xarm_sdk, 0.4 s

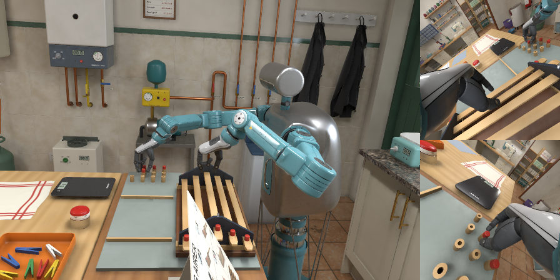R 684 12 912, -1 17 -98, 100 7 0, 12, tips 15 28 125, 16 66 126, 6 44 75. L 413 301 1047, 1 -17 -98, -100 -7 0, 12, tips 15 -28 125, 15 -66 126, 7 -44 74. Base. Camera 448 1413 1516, -3 -95 -31, -100 1 6
right.set_servo_cartesian([684.1, 12.5, 911.5, -180.0, -10.1, 94.0])
right.set_gripper_position(103)
right.move_thumb(15.3, 28.2, 124.7)
right.move_index(15.5, 66.0, 125.7)
right.move_middle(6.5, 43.8, 74.6)
left.set_servo_cartesian([412.9, 301.2, 1047.3, 179.9, -10.1, -86.2])
left.set_gripper_position(110)
left.move_thumb(14.7, -27.5, 124.7)
left.move_index(15.2, -66.1, 126.0)
left.move_middle(6.7, -43.8, 74.0)
base.move(0.0, 0.0, 0.0)

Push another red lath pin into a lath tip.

right.set_servo_cartesian([684.2, 12.3, 911.1, -180.0, -10.1, 94.0])
right.set_gripper_position(0)
right.move_thumb(15.8, 35.2, 123.2)
right.move_index(16.0, 59.0, 124.3)
right.move_middle(6.5, 43.8, 73.6)
left.set_servo_cartesian([412.9, 301.1, 1047.3, 179.9, -10.1, -86.2])
left.set_gripper_position(114)
left.move_thumb(14.8, -27.3, 124.8)
left.move_index(14.7, -66.8, 126.0)
left.move_middle(6.7, -43.7, 74.1)
base.move(0.1, 0.0, 0.0)
